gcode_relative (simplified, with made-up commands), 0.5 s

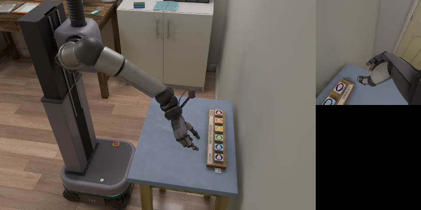R 597 -383 139, 70 1 -71, -2 -100 -3, 25, tips 13 14 104, 13 65 105, 5 36 62, -8 34 55. Base. Camera 582 -1036 851, -14 75 -64, 98 17 -1

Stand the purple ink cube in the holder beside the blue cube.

M2
